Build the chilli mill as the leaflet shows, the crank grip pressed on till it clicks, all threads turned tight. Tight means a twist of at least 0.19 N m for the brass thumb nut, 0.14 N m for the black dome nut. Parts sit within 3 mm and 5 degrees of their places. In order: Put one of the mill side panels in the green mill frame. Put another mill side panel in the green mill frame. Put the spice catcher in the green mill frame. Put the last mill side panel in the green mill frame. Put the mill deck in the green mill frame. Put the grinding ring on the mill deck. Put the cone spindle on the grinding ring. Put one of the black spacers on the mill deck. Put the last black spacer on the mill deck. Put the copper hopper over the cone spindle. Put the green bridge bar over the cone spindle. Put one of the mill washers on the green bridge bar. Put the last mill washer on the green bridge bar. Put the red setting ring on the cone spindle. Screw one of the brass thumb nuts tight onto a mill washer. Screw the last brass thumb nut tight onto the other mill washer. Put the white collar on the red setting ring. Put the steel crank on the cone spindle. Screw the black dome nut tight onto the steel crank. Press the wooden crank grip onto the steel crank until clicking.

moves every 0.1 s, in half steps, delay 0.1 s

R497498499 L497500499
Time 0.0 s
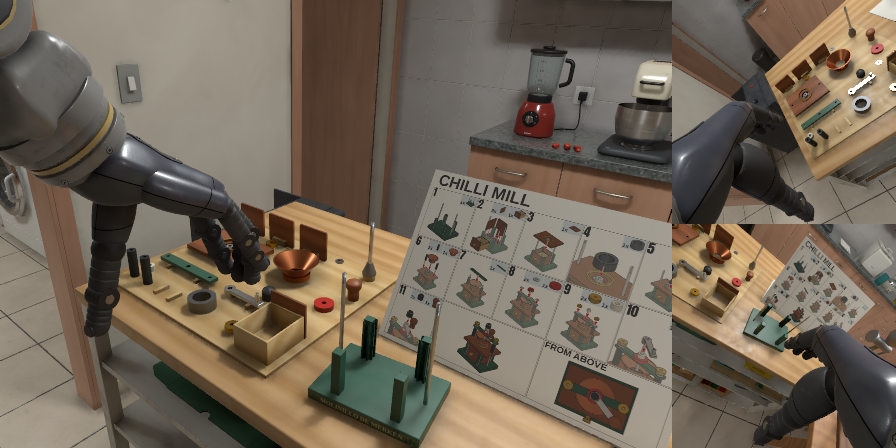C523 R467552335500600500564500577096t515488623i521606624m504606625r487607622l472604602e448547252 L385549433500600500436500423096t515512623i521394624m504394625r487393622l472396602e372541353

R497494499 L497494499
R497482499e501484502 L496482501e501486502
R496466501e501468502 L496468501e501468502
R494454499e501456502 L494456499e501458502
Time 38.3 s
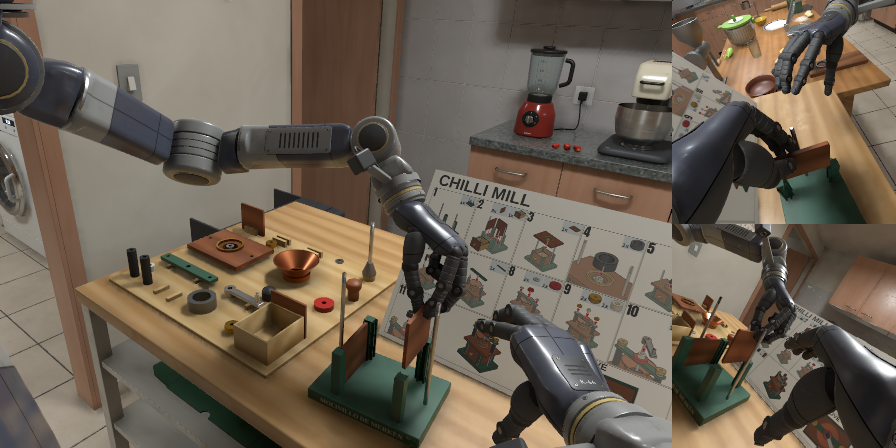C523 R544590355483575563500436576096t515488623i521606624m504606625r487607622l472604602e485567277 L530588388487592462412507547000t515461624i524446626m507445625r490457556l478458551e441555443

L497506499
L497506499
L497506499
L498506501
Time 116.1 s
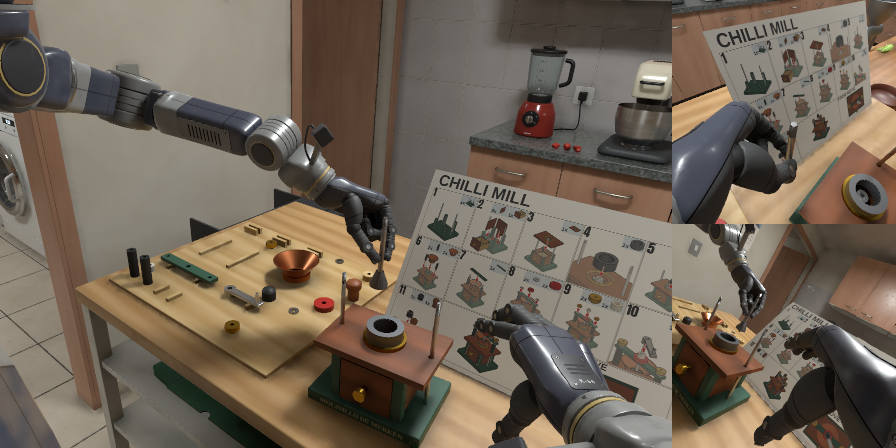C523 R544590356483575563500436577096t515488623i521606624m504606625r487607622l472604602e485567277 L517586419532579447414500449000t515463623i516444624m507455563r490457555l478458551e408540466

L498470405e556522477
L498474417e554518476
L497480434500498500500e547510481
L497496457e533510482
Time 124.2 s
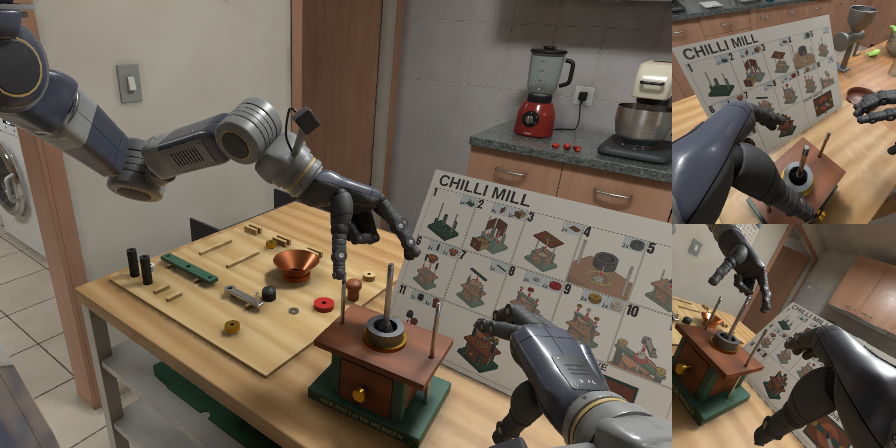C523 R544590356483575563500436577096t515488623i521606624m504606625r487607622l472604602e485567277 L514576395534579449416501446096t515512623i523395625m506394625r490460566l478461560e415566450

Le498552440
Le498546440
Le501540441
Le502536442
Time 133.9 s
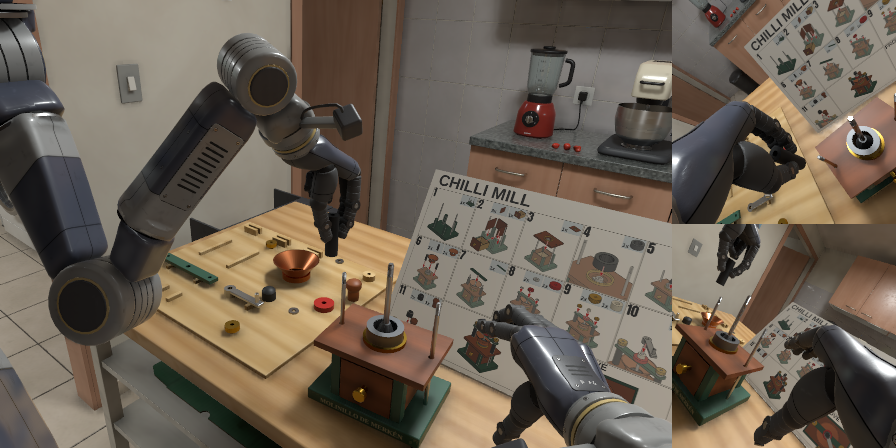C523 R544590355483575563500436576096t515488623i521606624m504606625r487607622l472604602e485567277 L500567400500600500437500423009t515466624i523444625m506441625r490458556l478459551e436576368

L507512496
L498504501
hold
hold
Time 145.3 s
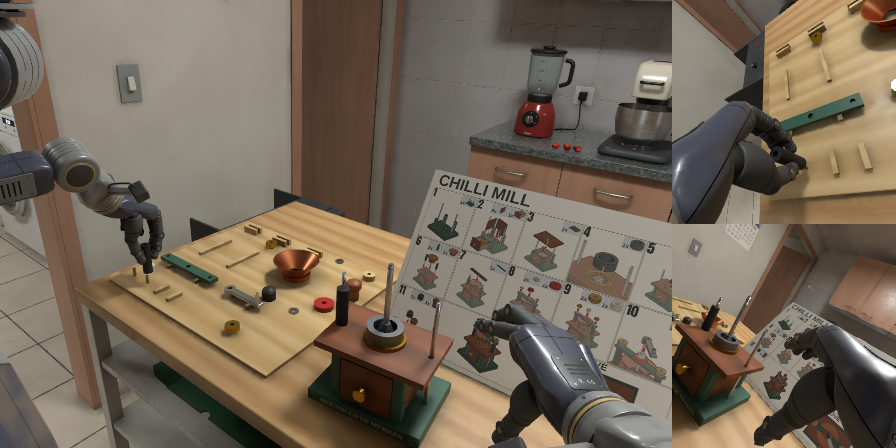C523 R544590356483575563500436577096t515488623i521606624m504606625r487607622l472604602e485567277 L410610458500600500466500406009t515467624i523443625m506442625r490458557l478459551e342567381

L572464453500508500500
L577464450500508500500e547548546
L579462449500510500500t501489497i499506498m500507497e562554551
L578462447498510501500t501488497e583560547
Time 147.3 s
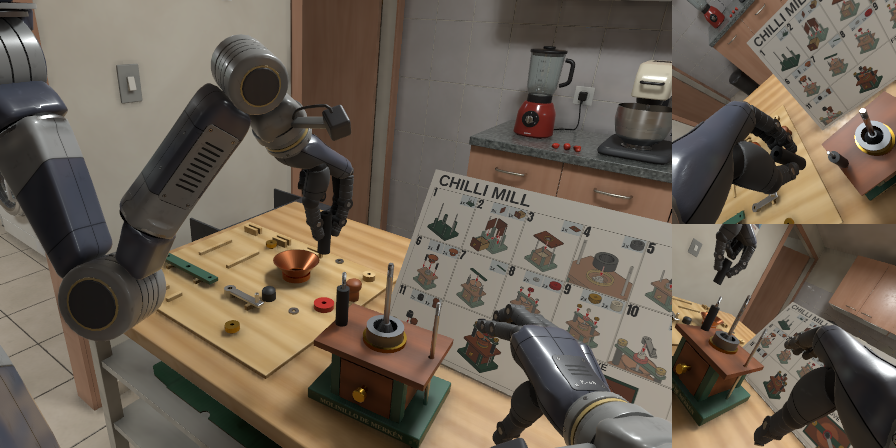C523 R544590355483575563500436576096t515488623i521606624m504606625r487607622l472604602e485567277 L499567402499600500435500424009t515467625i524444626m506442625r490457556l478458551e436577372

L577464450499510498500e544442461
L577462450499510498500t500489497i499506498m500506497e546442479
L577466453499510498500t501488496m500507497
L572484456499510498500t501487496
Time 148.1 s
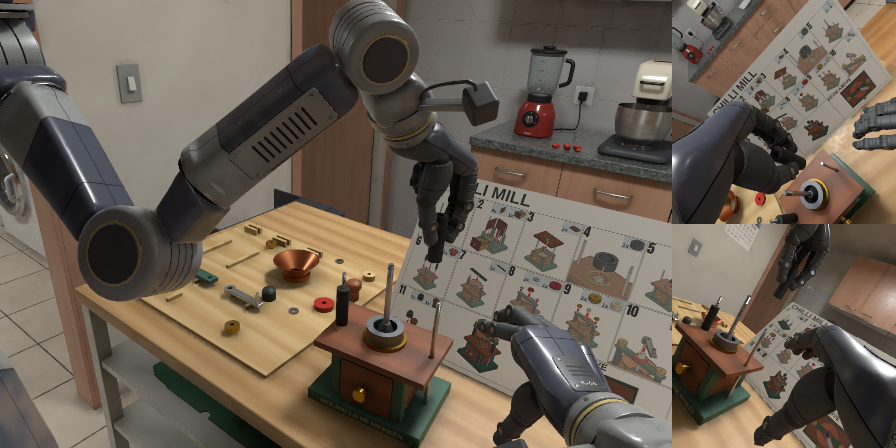C523 R544590355483575563500436576096t515488623i521606624m504606625r487607622l472604602e485567277 L530559382500600501425500434009t515467625i524444625m506442625r490457556l478458551e450558361

L503546501t501491497i499504498m499506497
L498526501
hold
Lm500505498
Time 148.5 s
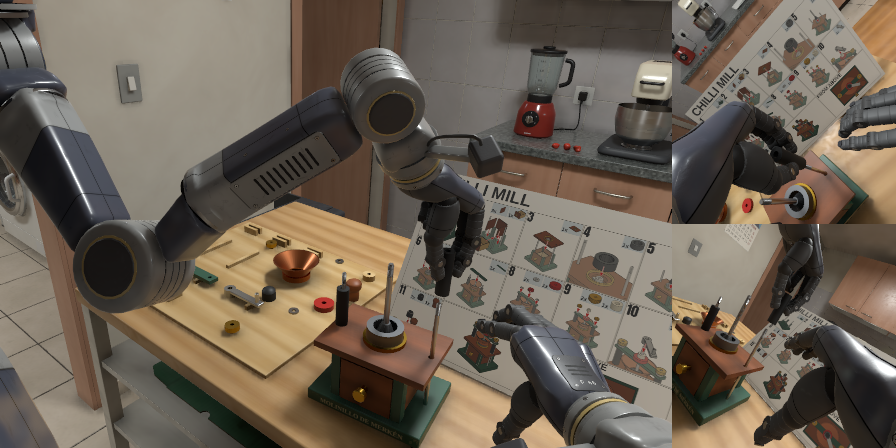C523 R544590355483575563500436576096t515488623i521606624m504606625r487607622l472604602e485567277 L533570381500600500423500436009t515467624i524444625m506443625r490457556l478458551e447562363

hold
hold
hold
L495498503
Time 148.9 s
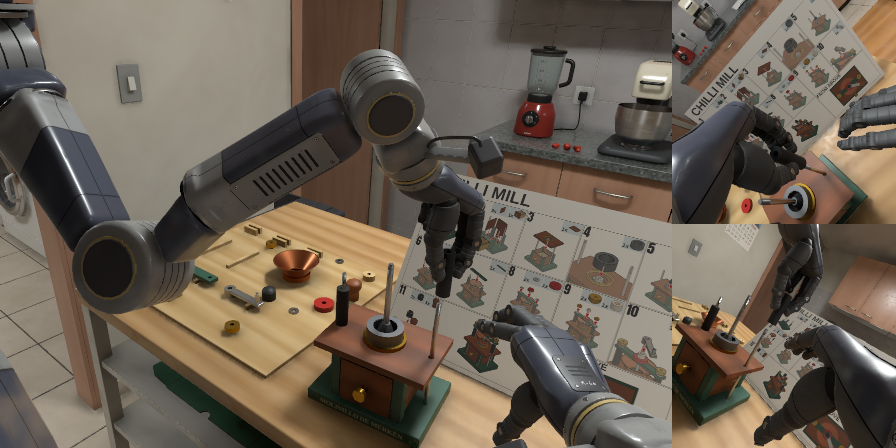C523 R544590355483575563500436576096t515488623i521606624m504606625r487607622l472604602e485567277 L533570380500600500423500436009t515467624i524444625m506443625r490457556l478458551e447562363

L495498503
hold
hold
L497502502
L497504502
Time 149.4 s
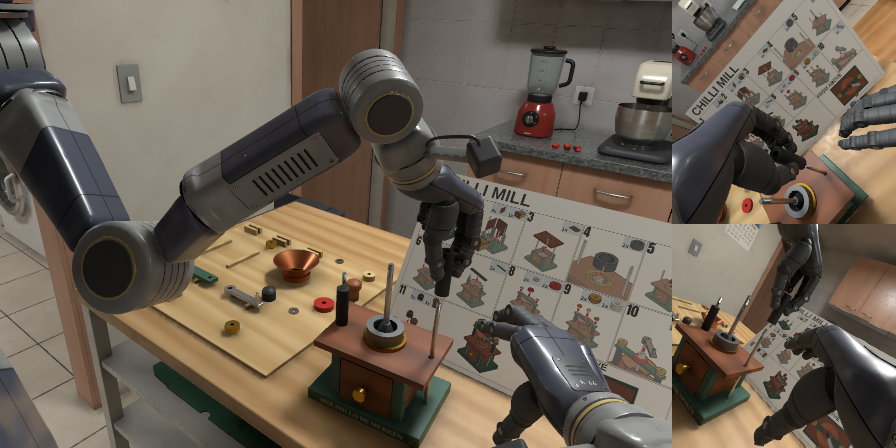C523 R544590355483575563500436576096t515488623i521606624m504606625r487607622l472604602e485567277 L533570381500600500423500436009t515467624i524444625m506443625r490457556l478458551e447563363

L496506500
L494508499502500499500
L496510500
L496508500
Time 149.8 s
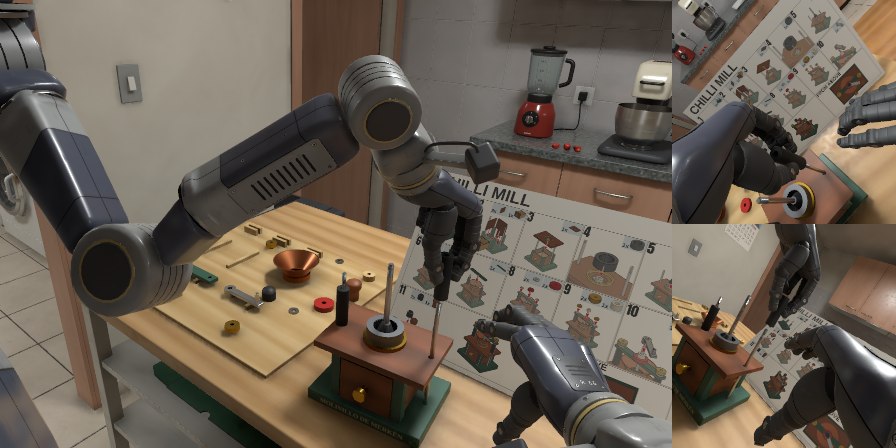C523 R544590355483575563500436576096t515488623i521606624m504606625r487607622l472604602e485567277 L533571380501600501423501436009t515467624i524444625m506443625r490457556l478458551e446564363

L496506500
L496506500
L497508502
L497508502
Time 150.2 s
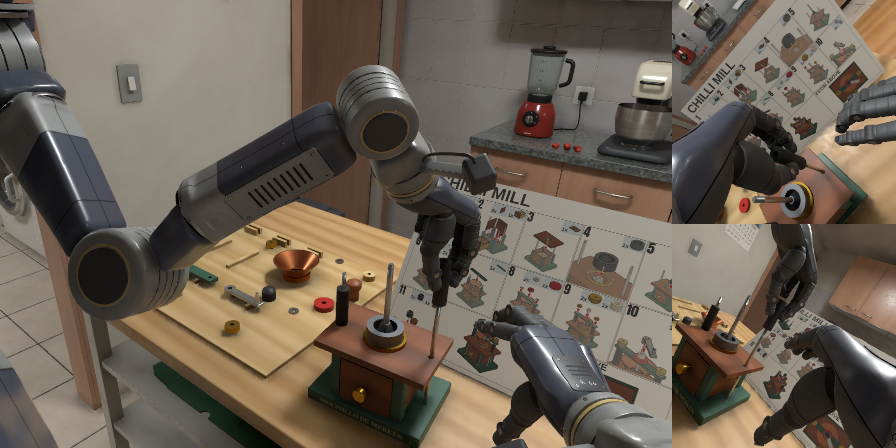C523 R544590355483575563500436576096t515488623i521606624m504606625r487607622l472604602e485567277 L533573380501600501423501436009t515467624i524444625m506443625r490457556l478458551e445565363

L497506502
hold
hold
hold
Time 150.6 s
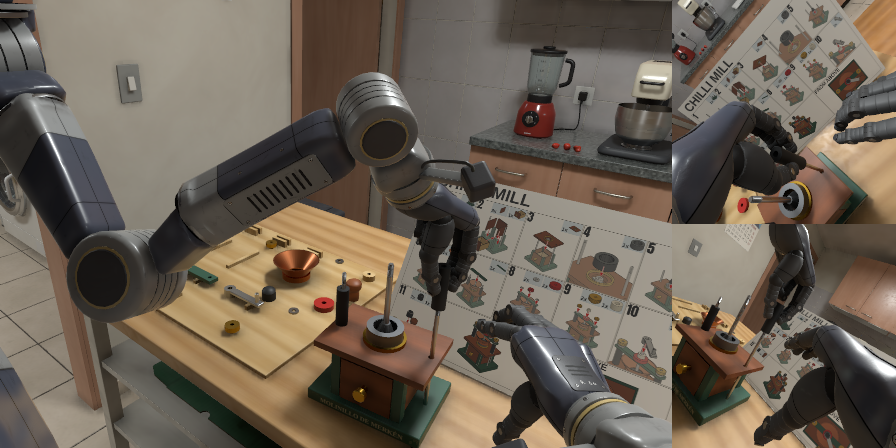C523 R544590355483575563500436576096t515488623i521606624m504606625r487607622l472604602e485567277 L533575381501600501423501436009t515467624i524444625m506443625r490457556l478458551e445565363

L498516501
L498536501
L497552502502500499500
L496560500
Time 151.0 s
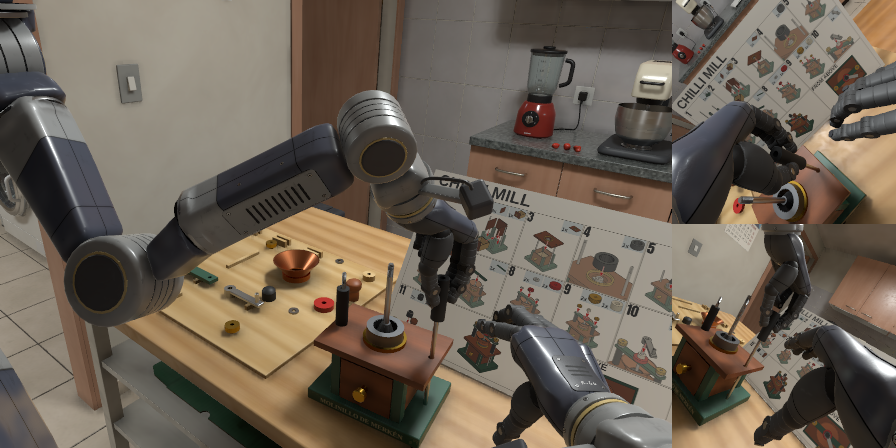C523 R544590355483575563500436576096t515488623i521606624m504606625r487607622l472604602e485567277 L533580380501600501423501436009t515467624i524444625m506443625r490457556l478458551e444567364

L496556500
L497548502e483514503
L498534501499500498500
L498520501t500493498i499504499m500504498
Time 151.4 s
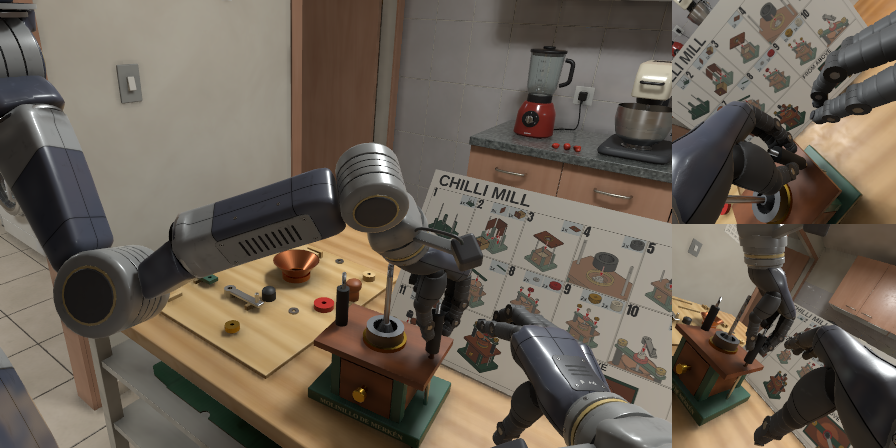C523 R544590355483575563500436576096t515488623i521606624m504606625r487607622l472604602e485567277 L533592380501600502423502436009t515467624i524444625m506443625r490457556l478458551e439572366

L497508502t500498500i500501500m500501500
Lt500501500i500499500m500499500
Lt500502500i500498500m500498500
Lt500503500i500496500m500496500
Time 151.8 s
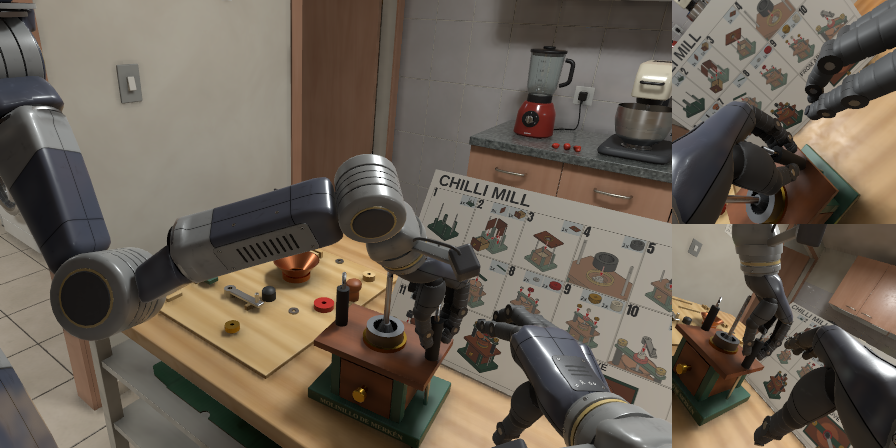C523 R544590355483575563500436576096t515488623i521606624m504606625r487607622l472604602e485567277 L533594380502600501423502436011t515468625i524443625m506442625r490457556l478458551e438573366

Lt500504500i500495500m500495500
Lt500504500i500493500m500494500r500500503l500502504
Lt500502500i500494500r500501504l500501503
Lm500497500r500502507l501502506
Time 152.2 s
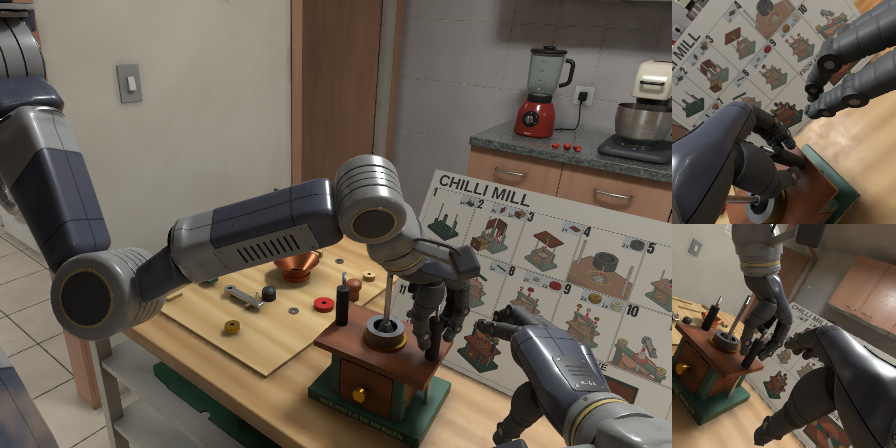C523 R544590355483575563500436576096t515488623i521606624m504606625r487607622l472604602e485567277 L533594380502600501423502436020t515472625i524438625m506437625r490458557l478458551e438573366

Lr500501504l501500503
Lr500499503l500500503
Lr500500502l500500502
Lr500500502
Li499500500
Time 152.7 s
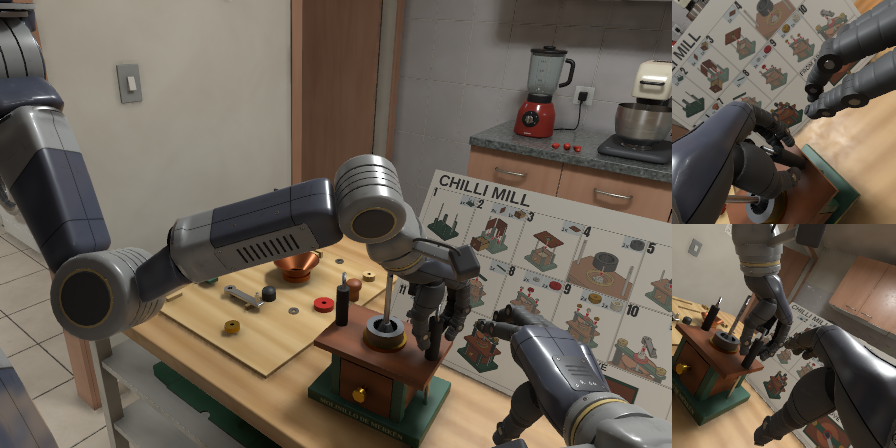C523 R544590355483575563500436576096t515488623i521606624m504606625r487607622l472604602e485567277 L533594380502600501423502436024t515473625i524434625m506434625r490459564l478460558e438573366

Lr500501501l500500501
L497494502r500501501
L497468502
L498438501500502500500r500500501l501501501
L497414502500504500500
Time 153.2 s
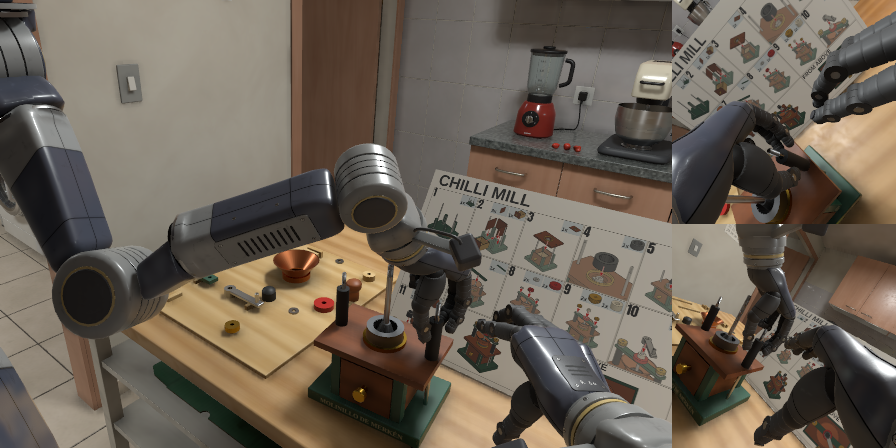C523 R544590355483575563500436576096t515488623i521606624m504606625r487607622l472604602e485567277 L533589381502600501423502436024t515473625i523434625m506434625r490460565l478460559e439572366

L493404507500504500500t500504500i500496500m500496500
L485412518500504500500t500512500i500487500m500487500
L479430534500506500500t500520500i500480500m500480500
L467460553500508500500t500525500i500475500m500475500
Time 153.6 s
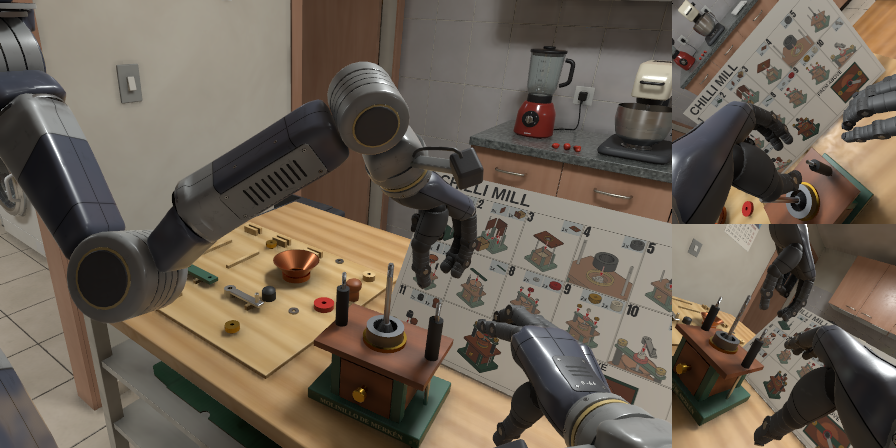C523 R544590355483575564500436576096t515488623i521606624m504606625r487607622l472604602e485567277 L532572382502600501421502438033t515477625i523429625m506429625r490460566l479461560e445566364

L458488568500510500500t500527499i500474500m500474500e496514517
L452514579499510503500t500520498i500481499m500480500e485528521
L449530585501508502500
L449538585500508500500i500497499
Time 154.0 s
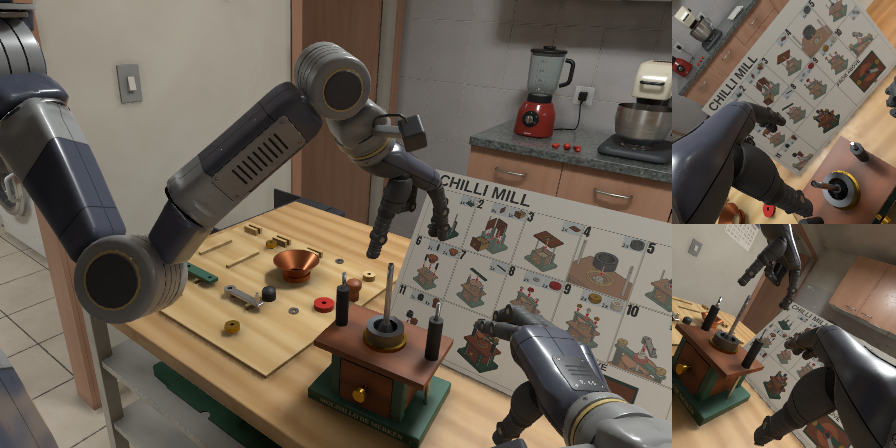C523 R544590355483575563500436576096t515488623i521606624m504606625r487607622l472604602e485567277 L522569399501600501417501444096t515510624i524396625m506396626r490460566l479461560e444569367

L449538585500508500500
L449538585500508500500
L448540584500508500500
L450540583500508500500
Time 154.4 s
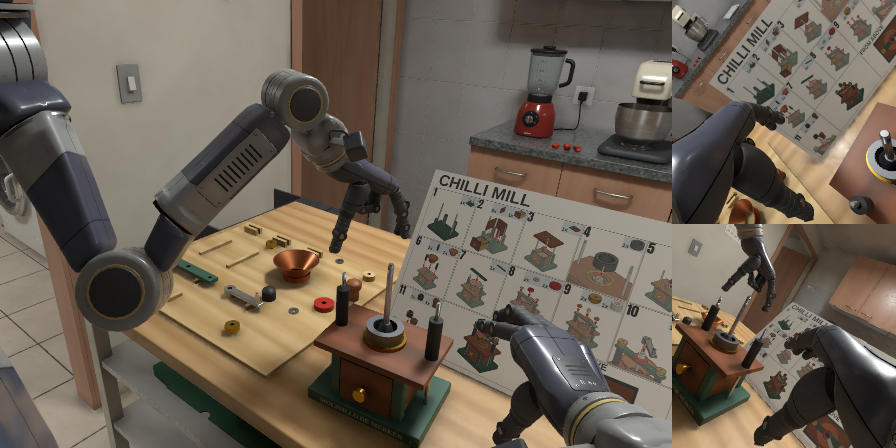C523 R544590355483575563500436576096t515488623i521606624m504606625r487607622l472604602e485567277 L511578417501600501413501450096t515512623i524394624m506394625r490460566l479461560e438577376

L451538584500508500500
L449538585498506501500e485514528
L448538584498506501500e488512526
L450538583500508500500e488512531
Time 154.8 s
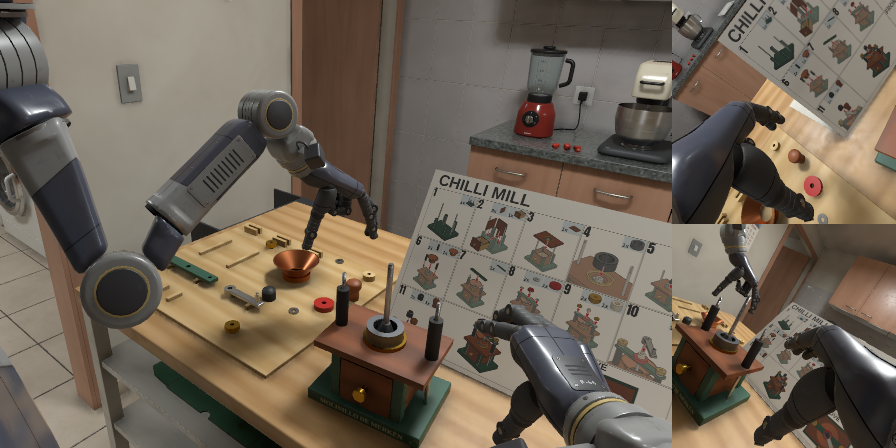C523 R544590355483575563500436576096t515488623i521606624m504606625r487607622l472604602e485567277 L501587436501600500411501455096t515512623i524394624m506394625r490460566l479461560e432582383

L450538583501508502500e492510533
L448538584501508502500e497506533
L450538583500508500500e501502532
L452538579500508500500e504498533
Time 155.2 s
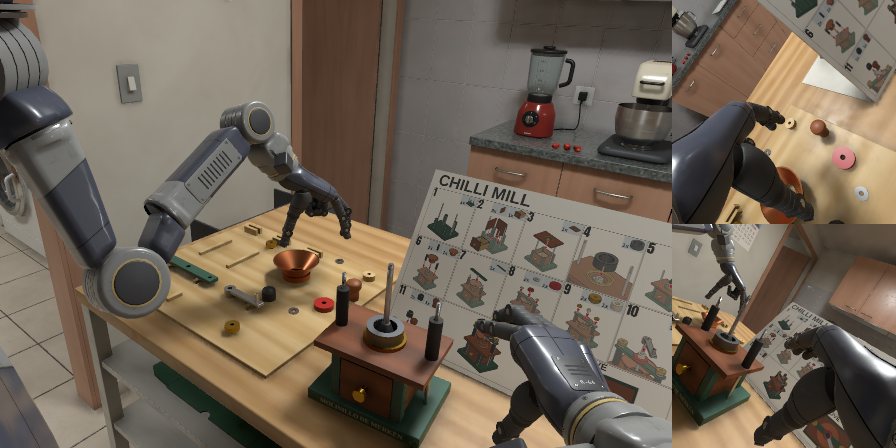C523 R544590355483575563500436576096t515488623i521606624m504606625r487607622l472604602e485567277 L490596454500600500408500461096t515512623i524394624m506394625r490460566l479461560e430585390

L456534574500506500500e507496534
L466526559502504499500e509496530
L475518539502504499500
L485510518
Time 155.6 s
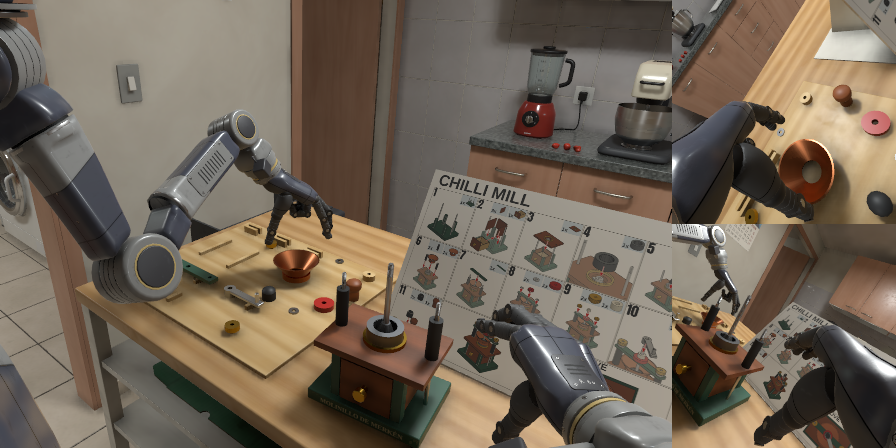C523 R544590356483575563500436577096t515488623i521606624m504606625r487607622l472604602e485567277 L481603469500600500406500465096t515512623i524394624m506394625r490460566l479461560e432584398

L494502506
hold
hold
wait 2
L499498498
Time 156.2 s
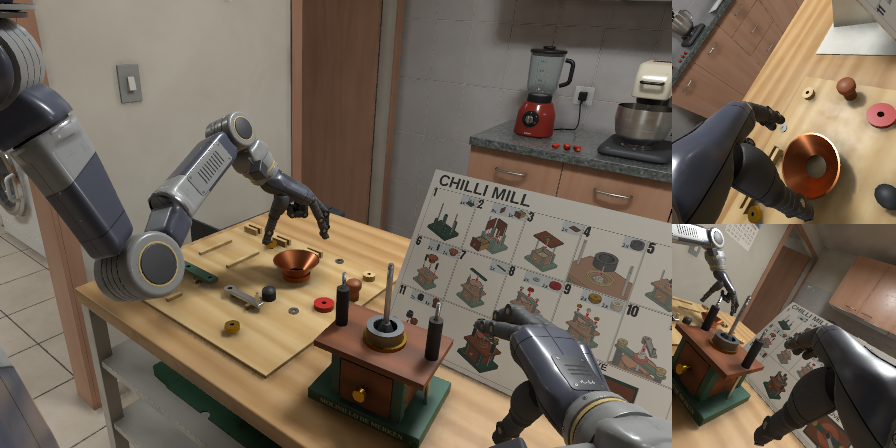C523 R544590356483575563500436576096t515488623i521606624m504606625r487607622l472604602e485567277 L480604471500600500406500466096t515512623i524394624m506394625r490460566l479461560e432584399

L498500497
L498500497
hold
hold
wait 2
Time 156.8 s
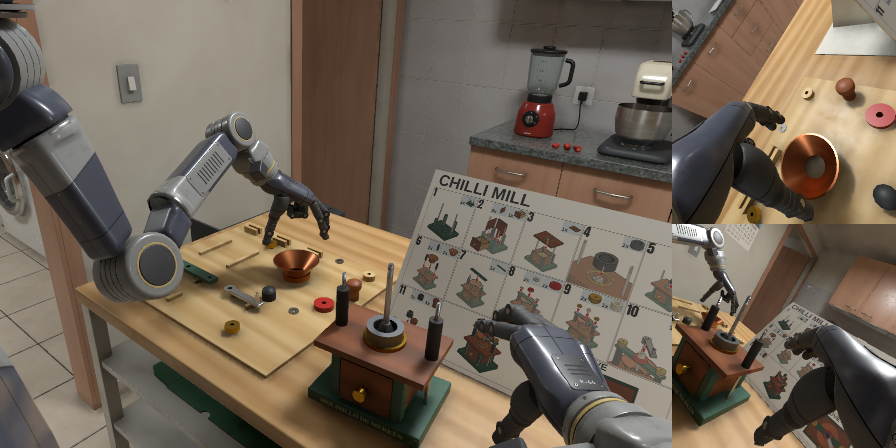C523 R544590355483575563500436576096t515488623i521606624m504606625r487607622l472604602e485567277 L480604470500600500406500466096t515512623i524394624m506394625r490460566l479461560e431584399

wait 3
L499524498
L499550498
L499558498498502501500
L499550498t500491502i500508502m500504500
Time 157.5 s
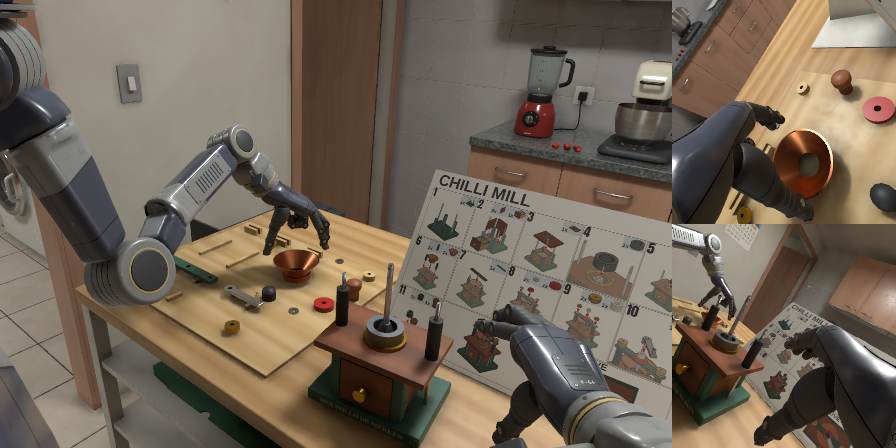C523 R544590355483575563500436576096t515488623i521606624m504606625r487607622l472604602e485567277 L481609470500600500406500466096t515512623i524394624m506394625r490460566l479461560e429586398

L497538499t500491501i500509501m500505500
L499526498t500492501i500508501
L497514499t501500500i500499500m500505500
Lt500501501m500505500
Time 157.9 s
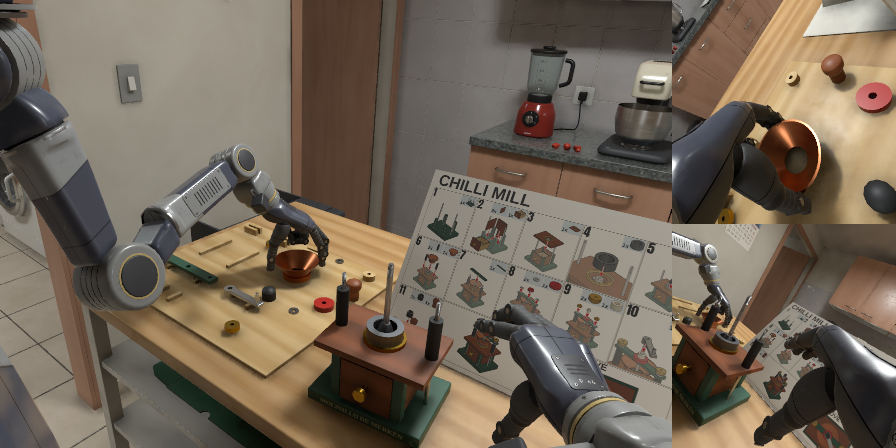C523 R544590356483575563500436576096t515488623i521606624m504606625r487607622l472604602e485567277 L481619470500600500406500466091t515506624i524401625m506399625r490460566l479461560e425587397

Lm500505500
Lm500505500
Lt500499500m500505500
Lm500505500
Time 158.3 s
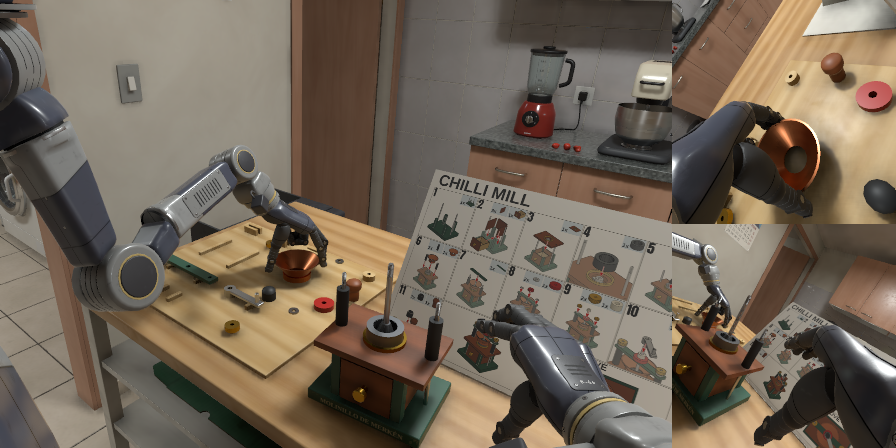C523 R544590356483575563500436576096t515488623i521606624m504606625r487607622l472604602e485567277 L481619470500600500406500466092t515509624i524398625m506405625r490460566l479461560e425587397

Lm500505500
Lm500505500
Lm500505500
Lm500505500
Lt500494502i500503501m500501500
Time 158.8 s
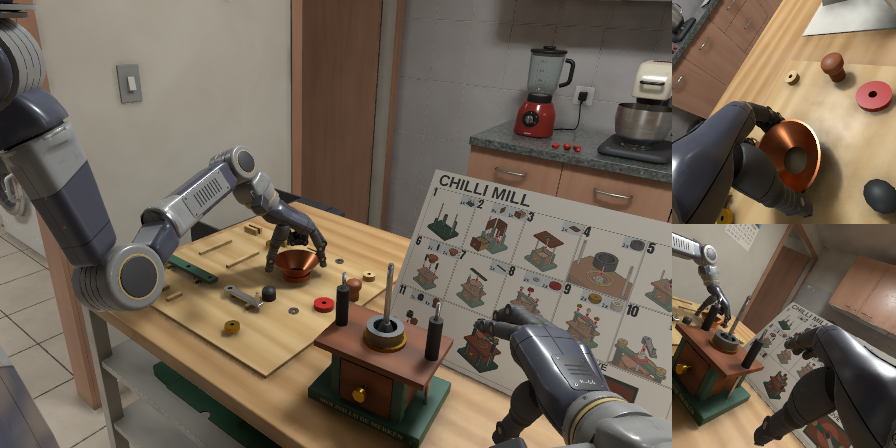C523 R544590356483575563500436577096t515488623i521606624m504606625r487607622l472604602e485567277 L481619470500600500406500466088t515509624i524398625m506412625r490460566l479461560e425587397

Lt500488502i500505501m500502499r500500498l500500498
Lt500482503i500507502m500504500r500500497
Li499508501m500507499l501500497
L499496498t501486502i499509502r500500497
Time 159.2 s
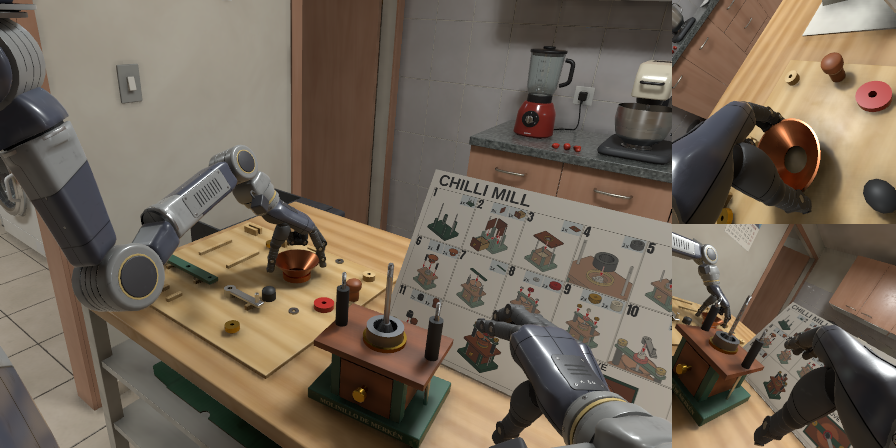C523 R544590356483575563500436576096t515488623i521606624m504606625r487607622l472604602e485567277 L481619470500600500406500466085t514505625i524398625m506411625r490460564l479461558e425587397

L501474494500498500500t501487502r500500497l501499497
L504452488500496500500r500500497
L513444468502492499500
L523446446502490499500t500487502r500500497l500500498e501498471
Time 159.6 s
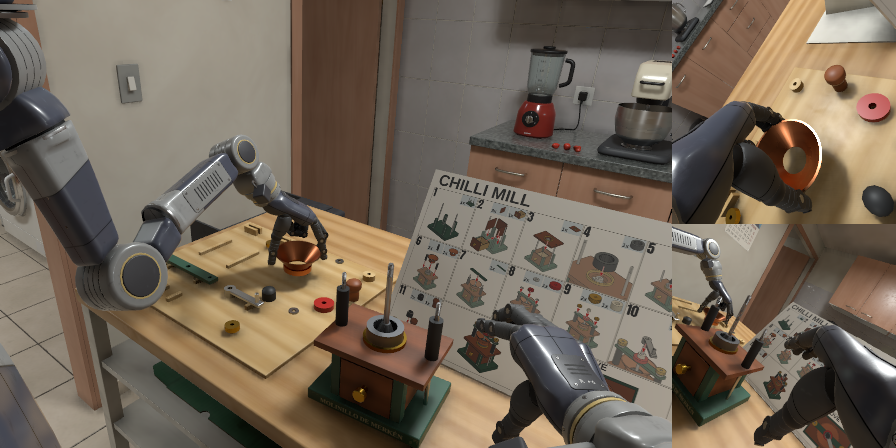C523 R544590356483575563500436577096t515488623i521606624m504606625r487607622l472604602e485567277 L482612468500600500407500464084t515505625i524400626m506412625r490460561l479460555e426587396

L528446431500488500500
L531446425500486500500
L533448423498486501500r500499498l500499498
L533446423498486501500
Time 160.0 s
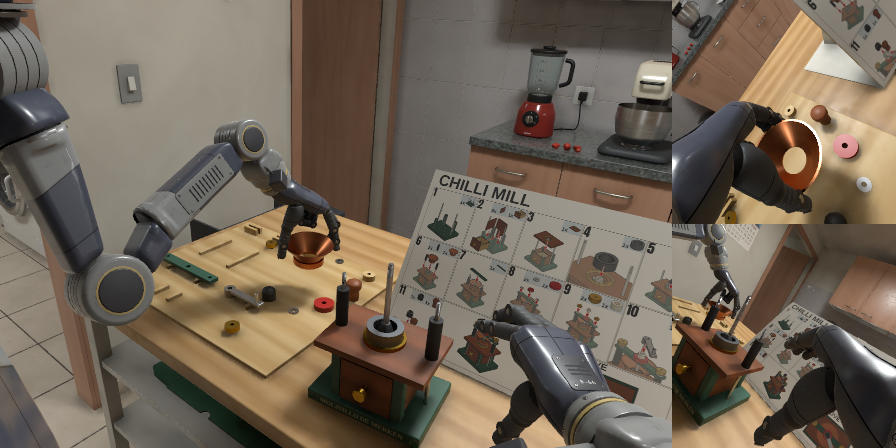C523 R544590355483575563500436576096t515488623i521606624m504606625r487607622l472604602e485567277 L488601453500600501411500455084t515505625i524400626m506412625r490460558l479460553e425587390

L534446422500486500500
L534446422499488498500r499499499l500499499
L533446423499488498500
L533446423500486500500
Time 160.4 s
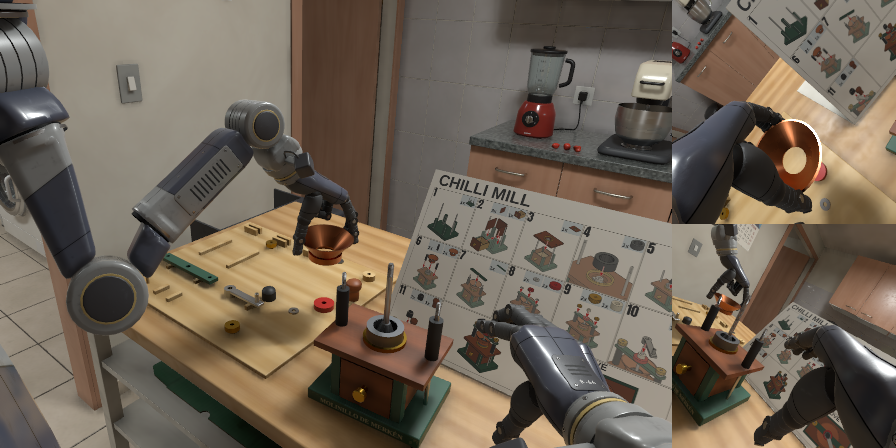C523 R544590355483575563500436577096t515488623i521606624m504606625r487607622l472604602e485567277 L497589436500600500416500446084t515505625i524400626m506412625r490459557l478459551e427585384

L533446423500486500500t499487502r500498499e536472459
L533448423498486501500
L533448423498488501500
L533446423500488500500
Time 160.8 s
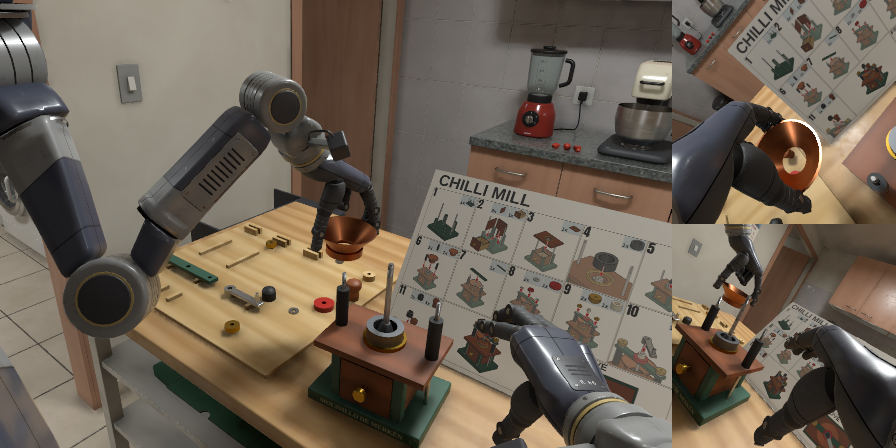C523 R544590355483575563500436576096t515488623i521606624m504606625r487607622l472604602e485567277 L504577418500600500422500437084t514505625i524400626m506412625r490457556l478458551e434580376

L533446423500486500500
L532448426500486500500
L531450429500488500500
L527454434500490500500
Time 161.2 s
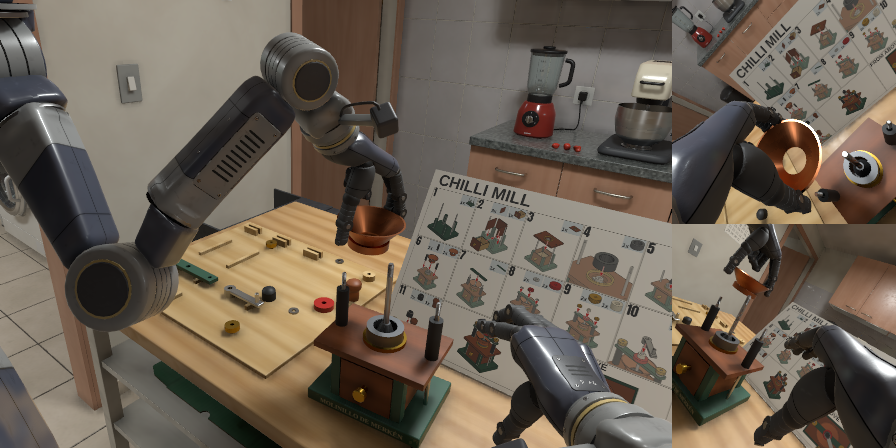C523 R544590355483575563500436576096t515488623i521606624m504606625r487607622l472604602e485567277 L512566401500600501429500429084t514505625i524400626m506412625r490457556l478458551e441571368

L521466447499490498500
L515482460499490498500
L509506476
L504522488500498500500
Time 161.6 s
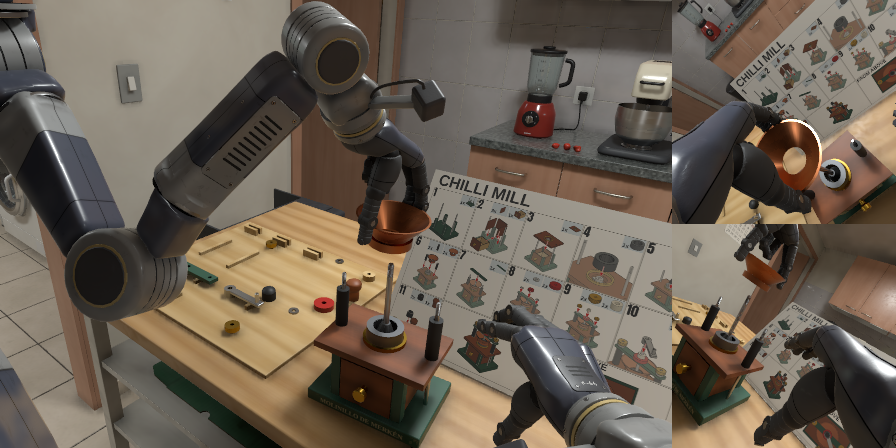C523 R544590355483575563500436576096t515488623i521606624m504606625r487607622l472604602e485567277 L517560391500600501435501424084t514505625i524400626m506412625r490457556l478458551e445564362

L500518496500498500500
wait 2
L497498502
Lt501487502i499507501m501506500
hold
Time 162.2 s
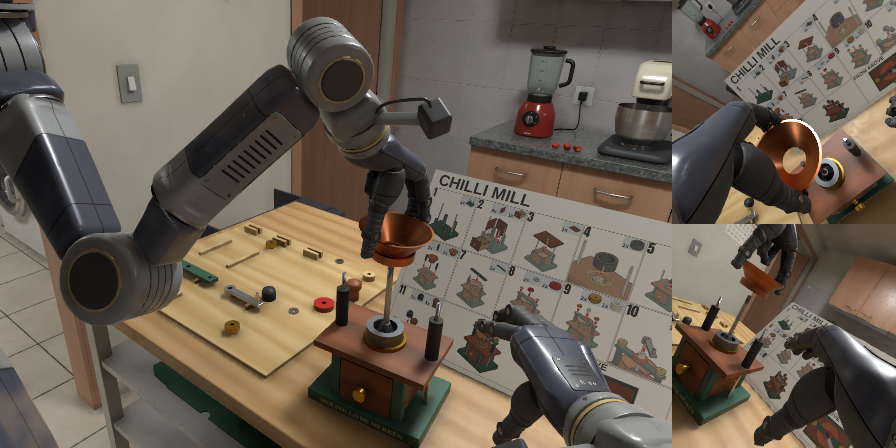C523 R544590355483575563500436576096t515488623i521606624m504606625r487607622l472604602e485567277 L518563389500600501436501424084t514505625i524400626m506412625r490457556l478458551e444566362

hold
L496498505
hold
hold
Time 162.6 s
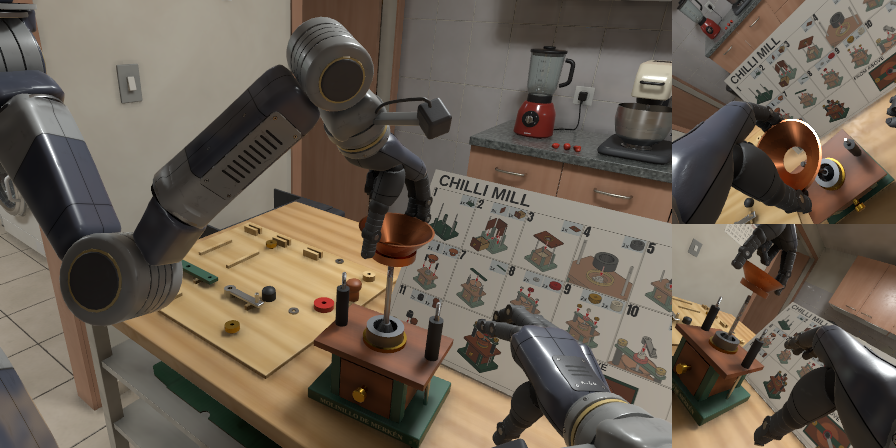C523 R544590355483575563500436576096t515488623i521606624m504606625r487607622l472604602e485567277 L518563389500600501436501424083t515505625i524401625m506412625r490457556l478458551e444566362

hold
L494504501495500496500
L491512501491500494500
L491528501e482516497
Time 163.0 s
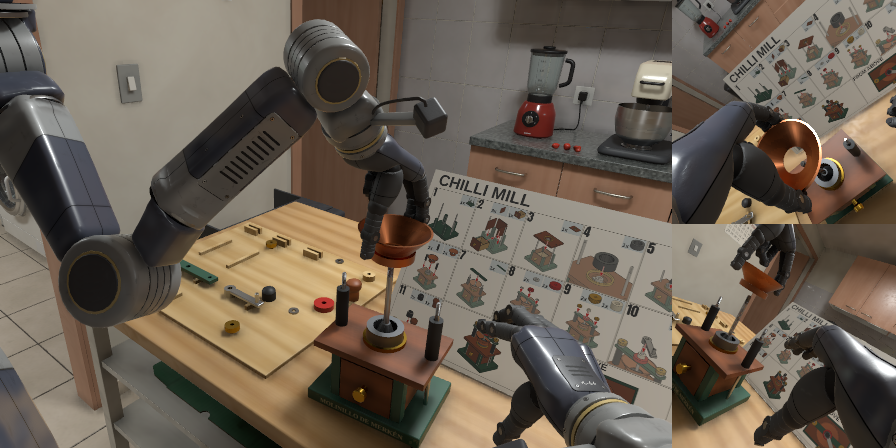C523 R544590355483575563500436576096t515488623i521606624m504606625r487607622l472604602e485567277 L518564389502600498436500424083t515505625i524401625m506412625r490457556l478458551e443566362

L494542501496500498500
L496552500
L497558502
L498560501
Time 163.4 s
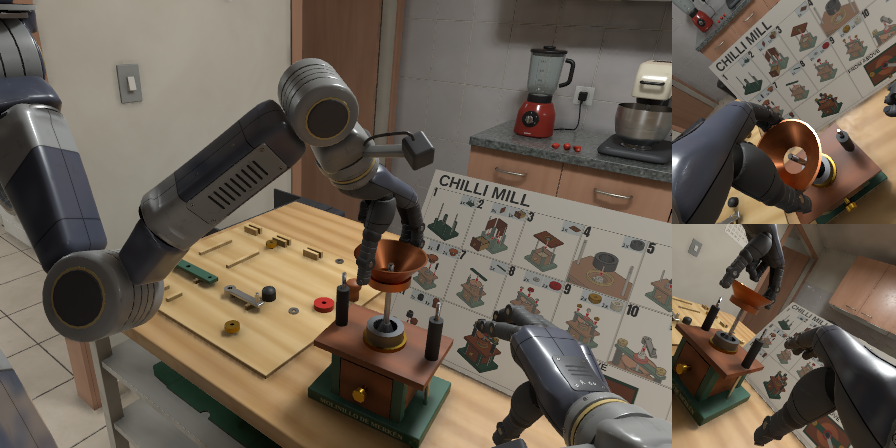C523 R544590355483575563500436576096t515488623i521606624m504606625r487607622l472604602e485567277 L517573389503600496436499424083t515505625i524401625m506412625r490457556l478458551e438571363

L498556501
L496546500
L496532500
L497516502
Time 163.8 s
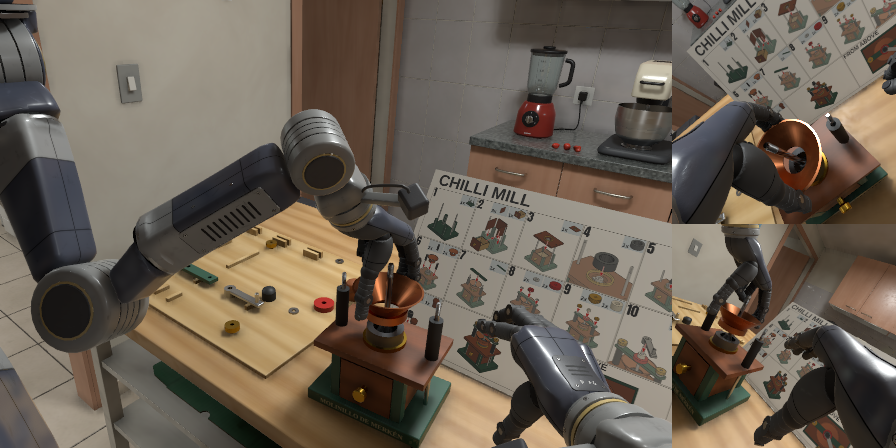C523 R544590355483575563500436576096t515488623i521606624m504606625r487607622l472604602e485567277 L517586389503600496435499424083t515505625i524401625m506412625r490457556l478458551e432577366

hold
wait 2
L498500501
L498504501
L497508499
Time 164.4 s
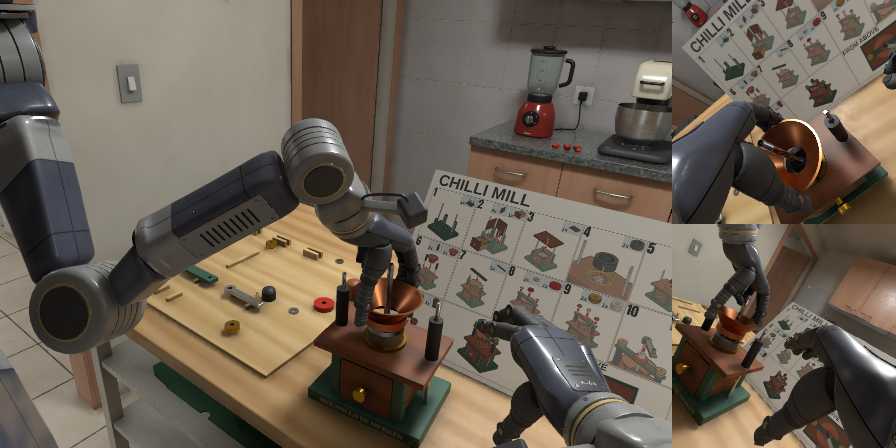C523 R544590355483575563500436576096t515488623i521606624m504606625r487607622l472604602e485567277 L517588389503600496435499424083t515505625i524401625m506412625r490457556l478458551e431578366

L496508500
L497508502502500499500
L498506501
L497506499500500500500
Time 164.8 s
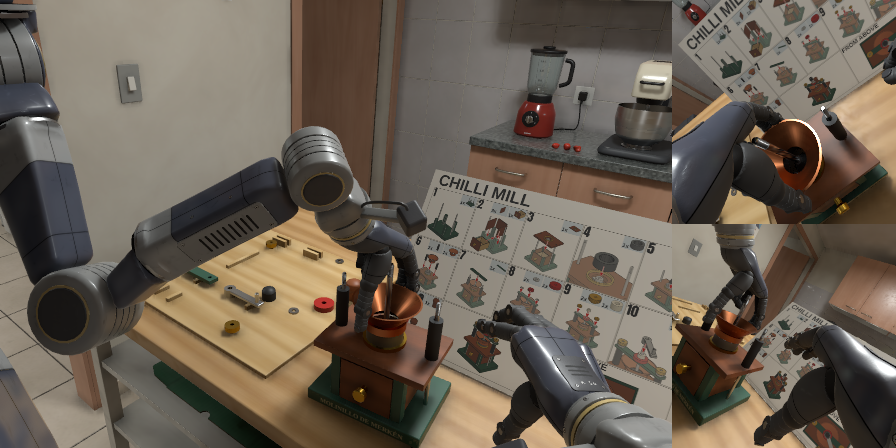C523 R544590355483575563500436576096t515488623i521606624m504606625r487607622l472604602e485567277 L517590389504600496436500424083t515505625i524401625m506412625r490457556l478458551e430579367

L498508501
L498508501
hold
hold
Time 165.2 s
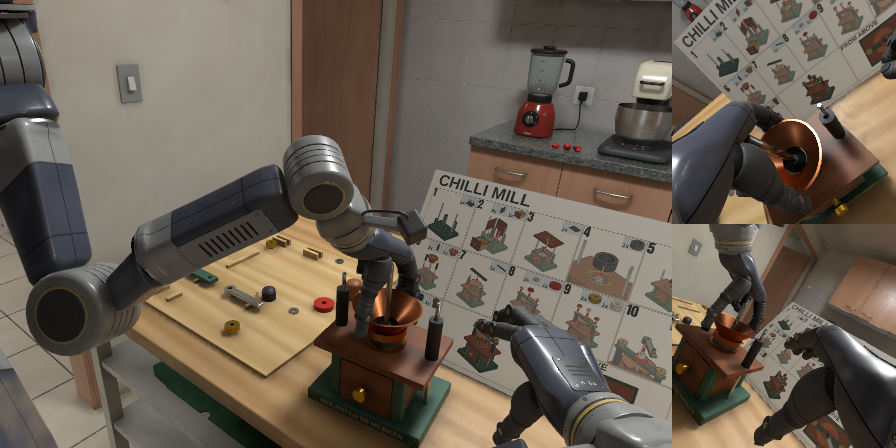C523 R544590355483575563500436576096t515488623i521606624m504606625r487607622l472604602e485567277 L518592389503600497436500424083t515505625i524401625m506412625r490457556l478458551e430579367

hold
Lt500494501i499503501m500503500
Lt500501500i500501500m500501500
Lt500501500i500499500m500499500
Lt500502500i500497500m500497500
Lt500502500i500496500m500495500
